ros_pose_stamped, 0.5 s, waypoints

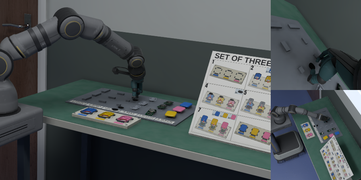R 585 -240 11, -1 0 -100, 98 21 -1, 16, tips 14 19 91, 14 59 91, 6 37 63. Base. Camera -993 -1041 503, 86 44 -25, 47 -88 6
pose: {position: {x: 0.5850, y: -0.2400, z: 0.0110}, orientation: {x: -0.630, y: -0.777, z: 0.000, w: 0.004}}
gripper: {position: 0.0162}
thumb: {thumb_x: 0.0136, thumb_y: 0.0192, thumb_z: 0.0906}
index: {index_x: 0.0140, index_y: 0.0592, index_z: 0.0915}
middle: {middle_x: 0.0055, middle_y: 0.0367, middle_z: 0.0625}
base: {forward: 0.0000, left: 0.0000, turn_left: 0.000}

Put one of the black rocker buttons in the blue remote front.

pose: {position: {x: 0.5849, y: -0.2388, z: 0.0006}, orientation: {x: -0.629, y: -0.777, z: 0.004, w: 0.001}}
gripper: {position: 0.0169}
thumb: {thumb_x: 0.0136, thumb_y: 0.0191, thumb_z: 0.0906}
index: {index_x: 0.0141, index_y: 0.0601, index_z: 0.0914}
middle: {middle_x: 0.0055, middle_y: 0.0367, middle_z: 0.0631}
